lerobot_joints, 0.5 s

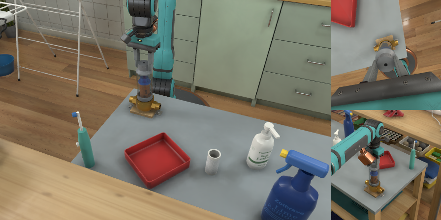R joints -30 -19 111 0 88 -165, 409 203 211, 0 0 -100, 27 -96 0, 42. Camera 1043 818 713, -61 -49 -63, -64 77 2
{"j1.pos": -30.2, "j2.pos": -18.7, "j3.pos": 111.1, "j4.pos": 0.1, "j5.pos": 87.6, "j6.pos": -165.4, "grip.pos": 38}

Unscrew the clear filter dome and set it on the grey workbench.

{"j1.pos": -30.1, "j2.pos": -18.6, "j3.pos": 108.2, "j4.pos": 0.2, "j5.pos": 90.3, "j6.pos": -157.1, "grip.pos": 29}
